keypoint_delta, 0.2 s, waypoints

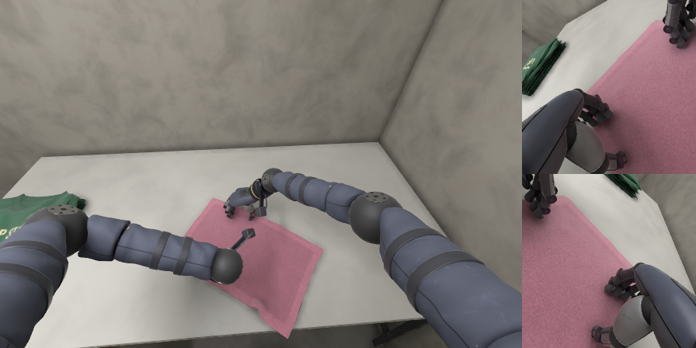R -72 677 464, -2 100 0, -98 -2 18, 54, tips 15 12 124, 21 81 125, 4 81 125, -12 81 122, -27 84 109. L -153 673 280, -2 100 2, 80 2 -59, 54, tips 15 -12 124, 21 -81 125, 4 -81 125, -13 -82 121, -28 -84 110. Base. Head 0 45. Camera 1495, 0 71 71, 100 0 0

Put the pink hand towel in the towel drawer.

R500508500504500500495500501t500500500i500500500m500500500r500500500l500500500 L500503500t500500500m500499501r500500500l500500500 B500500500
